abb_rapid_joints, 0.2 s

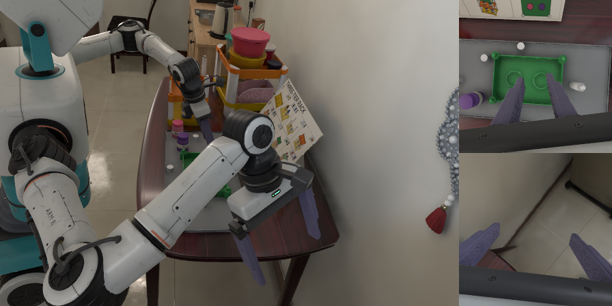R joints 122 85 -91 102 -102 105 -89, 427 -546 1110, 33 -27 -91, -94 -22 -27, 128. L joints 99 18 -93 96 -100 84 73, 519 24 974, 34 -3 -94, -10 -99 -1, 40. Torso joints 345. Base. Camera 94 -864 1626, 41 71 -58, 90 -42 12
T_ROB_R: MoveAbsJ [121.9,84.7,-91.0,102.1,-101.7,104.8,-89.0], vmax, fine, tool0;
T_ROB_R: g_MoveTo 128.0;
T_ROB_L: MoveAbsJ [99.4,18.2,-92.6,95.9,-100.3,83.7,72.6], vmax, fine, tool0;
T_ROB_L: g_MoveTo 39.8;
Set_torso [344.6];
Set_base [0.0,0.0,0.0];

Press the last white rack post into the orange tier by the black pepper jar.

T_ROB_R: MoveAbsJ [121.9,84.7,-91.0,102.0,-101.7,104.7,-89.0], vmax, fine, tool0;
T_ROB_L: MoveAbsJ [96.8,10.6,-93.5,93.7,-102.8,81.9,75.7], vmax, fine, tool0;
Set_base [0.2,0.0,0.0];
